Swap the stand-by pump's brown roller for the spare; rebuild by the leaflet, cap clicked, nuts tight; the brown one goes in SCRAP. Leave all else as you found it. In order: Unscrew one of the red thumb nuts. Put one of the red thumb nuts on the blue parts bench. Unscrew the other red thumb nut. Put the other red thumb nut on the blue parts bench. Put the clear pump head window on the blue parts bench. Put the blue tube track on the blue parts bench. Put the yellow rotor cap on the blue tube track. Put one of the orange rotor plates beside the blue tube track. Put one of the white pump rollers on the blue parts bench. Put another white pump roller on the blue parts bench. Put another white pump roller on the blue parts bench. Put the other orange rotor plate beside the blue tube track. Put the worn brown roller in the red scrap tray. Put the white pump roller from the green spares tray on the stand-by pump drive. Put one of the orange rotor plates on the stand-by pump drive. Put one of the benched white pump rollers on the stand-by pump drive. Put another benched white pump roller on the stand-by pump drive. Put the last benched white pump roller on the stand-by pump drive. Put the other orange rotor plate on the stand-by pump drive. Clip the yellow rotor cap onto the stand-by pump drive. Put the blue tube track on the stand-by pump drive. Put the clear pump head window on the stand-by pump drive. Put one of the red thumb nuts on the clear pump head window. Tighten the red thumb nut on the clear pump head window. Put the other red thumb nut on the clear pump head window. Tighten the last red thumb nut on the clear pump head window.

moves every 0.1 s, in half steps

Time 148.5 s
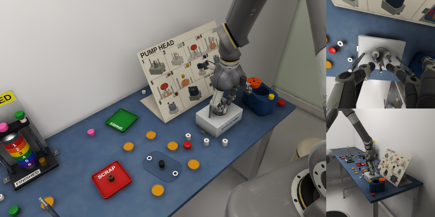C543 R543652414504600504572495569028t500473675i530613666m500525678r470611668e547504352

R500430500i500511491m500502500r500513490
R503422502m500499500
R509420504t500494500i500504497m500504500r500505496
R528432513t500486500m500513500
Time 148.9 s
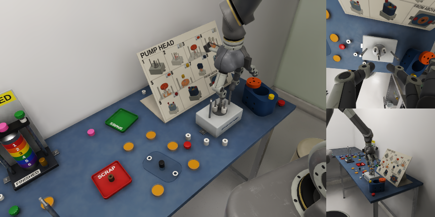C543 R544633415504600504572495570034t500470676i530625657m500528678r470624658e551497341

R549452524500498500500t500481500m500518500r500501499
R568484533500490500500
R576512539498478499500m500508500
R575528543498452499500e541522548
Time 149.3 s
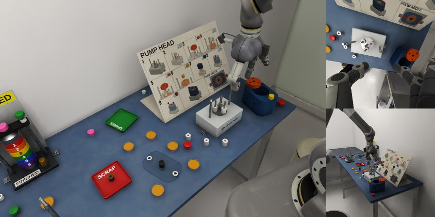C543 R557630421503600504565495576065t500455676i530624657m500543678r470624657e556497343

R570530550500430500500
R565530556499418502500
R557532565499414502500
R549532571500416500500
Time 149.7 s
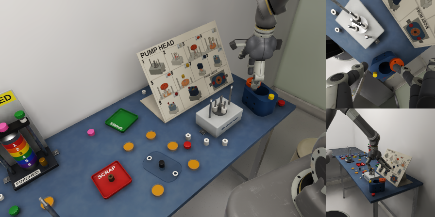C543 R571637434500600503511497599068t500453675i530624657m500545678r470624657e568505356

R543530572500418500500
R536524562500434500500
R527520548503458500500
R516514532503476500500
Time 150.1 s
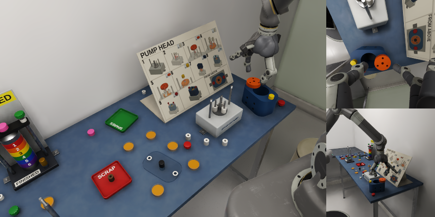C543 R579644448499600503461497592068t500453675i530624657m500545678r470624657e576515367

R508506519
R503502510
R502500504
hold
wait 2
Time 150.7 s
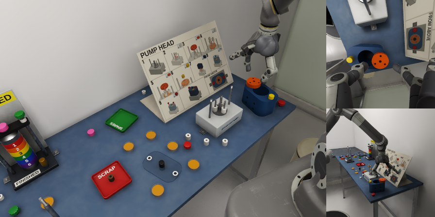C543 R580644451499600503459497591068t500453675i530624657m500545678r470624657e578517368

hold
R500510500
R500522500
R500532500
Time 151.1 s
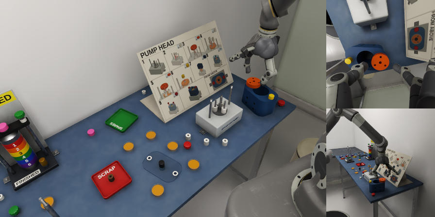C543 R580647451499600503459497591068t500453675i530624657m500545678r470624657e578518369

R500538500
R500532500
R500520500t500504500m500496500
R498510499t500505500m500495500
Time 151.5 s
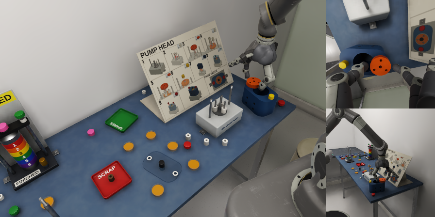C543 R580653451499600503459497591067t500454675i530624657m500544678r470624657e578521372

Rm500495500
R500500500t500505500m500495500
Rt500503500m500495499
Rt500516497i500497502m500476494r500495504
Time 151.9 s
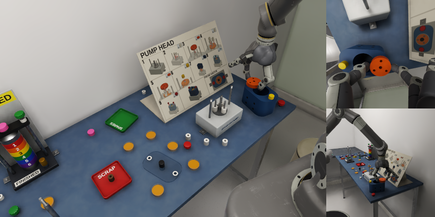C543 R580654451499600503459497591055t500459676i530624657m500537678r470624657e578521372

Rt500504500i500500499m500494499r500499500
Rt500513498i500498502m500482496r500496504
R500496500t500521495i500492506m500470491r500493505
R500478500t500518495i500492506m500473492
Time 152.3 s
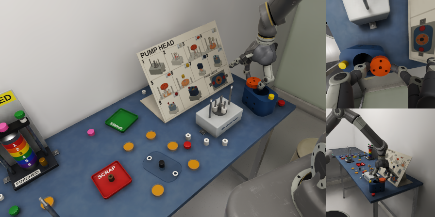C543 R580653451499600503459497591051t500461676i530618662m500536677r470617663e578521372

R498456499t500516496i500492506m500477494r500490508
R492432487500502500500t500512497i500492505m500482496r500496503
R483418472500508500500t500509498i500492505m500486497r500498501
R465432449500512500500t500508499i500492505m500488498
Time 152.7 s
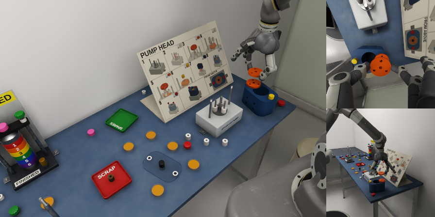C543 R577638446499600504463496593052t500461676i530609669m500536678r470609670e576513365

R449458427499512502500t500507499i500492505m500490498r500498501
R438482419497512500500t500506499i500492505r500495503
R429496422498514499500i500492504m500491498r500495503
R417502431498514499500i500492504
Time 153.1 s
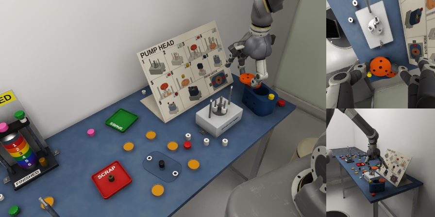C543 R565634431499600504471496596053t500460676i530600674m500537678r470605672e569502352

R409502442497514500500i500495502r500497501
R405506454499514502500t500507499m500489498r500497501
R409514465500512500500i500499501r500497501
R431526476498508499500r500495502
